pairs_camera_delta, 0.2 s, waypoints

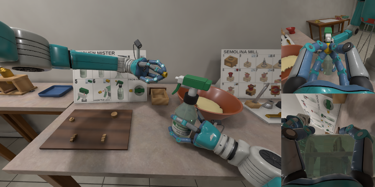R 133 95 349, -69 -35 63, -51 86 -7, 69, tips 0 -43 120, 39 0 121, 0 40 120, -41 0 120. L 70 -66 315, 74 34 -59, -48 -34 -81, 10, tips 0 11 122, 12 0 122, 0 -12 122, -11 0 122. Base. Head 26 31. Camera 330, 0 -86 -52

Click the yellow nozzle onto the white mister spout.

R: position x=+0 y=+0 z=+0 rotation rx=-0.1 ry=+0.1 rz=-0.2 grip=-15 thumb thumb_x=+0 thumb_y=+32 thumb_z=-10 index index_x=-39 index_y=+4 index_z=-14 middle middle_x=-11 middle_y=-47 middle_z=-22 ring ring_x=+48 ring_y=+4 ring_z=-21 | L: position x=+8 y=+4 z=-5 rotation rx=+0.0 ry=-0.2 rz=+0.1 grip=-10 thumb thumb_x=+0 thumb_y=-28 thumb_z=-24 index index_x=-39 index_y=+0 index_z=-39 middle middle_x=+0 middle_y=+39 middle_z=-39 ring ring_x=+39 ring_y=+0 ring_z=-40 | base forward=+0 left=+0 turn_left=+0.0 | head pan=-0.1 tilt=+0.0
